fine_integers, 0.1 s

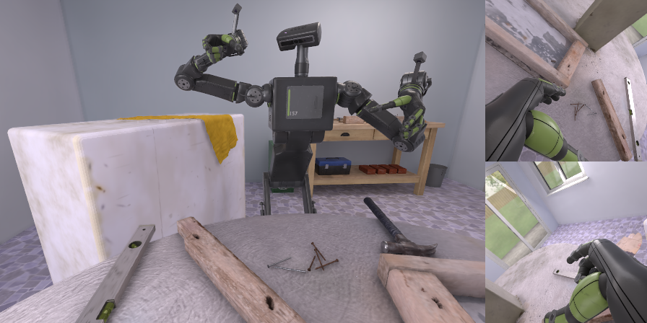R 405 -334 544, 87 29 -40, 31 -95 -2, 57, tips 15 -2 124, 15 95 125, 6 44 74, -10 40 66, -21 39 60. L 462 145 335, 13 -91 -40, -85 -31 42, 96, tips 15 12 123, 21 -106 124, 4 -106 125, -13 -107 122, -28 -104 102. Camera 1111 -287 395, -96 1 -27, 1 100 -2
40489,-33399,54395,-24540,-3700,-16083,5674,1526,-227,12428,1548,9521,12502,611,4373,7435,-970,4019,6588,-2098,3946,5968,46197,14478,33543,18461,-9463,7880,9600,1503,1196,12310,2111,-10563,12425,395,-10616,12531,-1256,-10692,12153,-2814,-10437,10222

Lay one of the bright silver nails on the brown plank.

42553,-33642,52575,-23831,-5026,-15892,4154,1525,806,11780,1547,8164,11202,625,4350,7480,-971,4026,6571,-2065,3945,5931,46212,14440,33551,18460,-9466,7886,9600,1502,1195,12310,2112,-10562,12425,395,-10616,12531,-1257,-10692,12153,-2815,-10436,10223
